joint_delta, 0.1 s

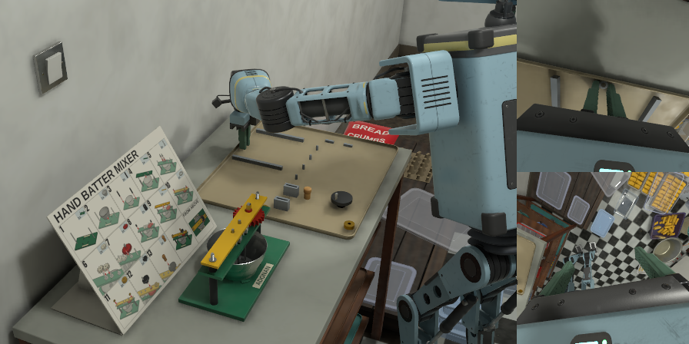R joints 11 126 26 117 126 -83 37, 383 -347 346, 0 0 -100, 0 -100 0, 110. L joints 86 52 -70 62 -103 81 55, 563 476 16, 0 0 -100, 72 -70 0, 15. Torso joints 441. Base. Camera -1157 1097 1067, 79 -31 -53, -36 -93 1

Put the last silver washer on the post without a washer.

R501500500500500500500500 L509507503513502514505496 B500500500
